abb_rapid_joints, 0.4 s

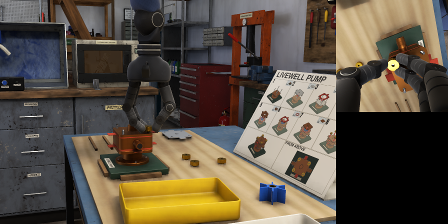R joints 119 22 -115 125 -65 14 45, 584 -25 136, 0 0 -100, -82 57 0, 13, tips 0 -19 176, 15 17 177, -15 16 178. Torso joints 655. Base. Camera 152 -927 331, 47 87 -16, 88 -47 1
MoveAbsJ [118.7,22.5,-114.6,125.4,-64.7,14.1,45.2], vmax, fine, tool0;
g_MoveTo 13.2;
Set_thumb [0.0,-19.0,176.4];
Set_index [15.2,17.1,177.0];
Set_middle [-15.2,16.3,178.0];
Set_torso [654.9];
Set_base [0.0,0.0,0.0];

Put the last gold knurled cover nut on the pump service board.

MoveAbsJ [120.7,21.5,-117.1,125.5,-61.7,14.7,0.8], vmax, fine, tool0;
g_MoveTo 0.0;
Set_thumb [0.0,-13.8,174.5];
Set_index [15.2,16.0,176.6];
Set_middle [-15.2,13.8,177.0];
